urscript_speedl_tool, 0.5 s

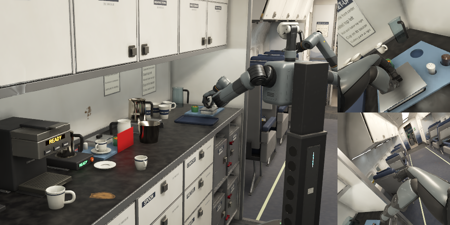R 798 202 2918, -78 40 48, 53 2 85, 96, tips 17 -13 122, 29 106 123, 6 107 125, -18 107 121. L 291 602 2993, 0 99 15, 91 6 -41, 7, tips 17 -34 123, 25 -58 125, 6 -58 125, -14 -43 56. Base. Camera 664, 0 21 98, 100 0 0

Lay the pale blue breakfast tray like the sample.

speedl(in_tool([0.000, 0.000, 0.000, 0.00, 0.00, 0.00]), a=5) # right
rq_move(0) # right
set_thumb([0.000, 0.000, 0.000]) # right
set_index([0.000, 0.000, 0.000]) # right
set_middle([0.000, 0.000, 0.000]) # right
set_ring([0.000, 0.000, 0.000]) # right
speedl(in_tool([0.001, 0.000, -0.002, 0.00, 0.00, 0.00]), a=5) # left
rq_move(227) # left
set_thumb([-0.011, 0.081, 0.040]) # left
set_index([0.004, -0.046, 0.018]) # left
set_middle([0.000, -0.043, 0.023]) # left
set_ring([0.000, 0.000, 0.000]) # left
set_base([0.000, 0.000, 0.000])
